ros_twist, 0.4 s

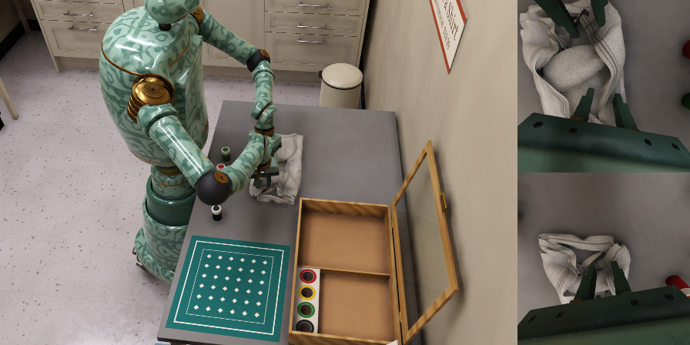R 370 -153 40, 3 17 -99, -98 -21 -7, 27. L 366 -41 27, 4 -21 -98, -91 39 -12, 35. Base. Camera 497 -1266 1261, -9 69 -72, 99 11 -1

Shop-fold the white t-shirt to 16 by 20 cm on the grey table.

right_twist: {linear: {x: 0.000, y: 0.000, z: -0.025}, angular: {x: 0.00, y: 0.00, z: 0.00}}
right_gripper: {position: 0.028}
left_twist: {linear: {x: 0.000, y: 0.000, z: -0.010}, angular: {x: 0.00, y: -0.01, z: -0.01}}
left_gripper: {position: 0.035}
cmd_vel: {linear: {x: 0.000, y: 0.000}, angular: {z: 0.000}}
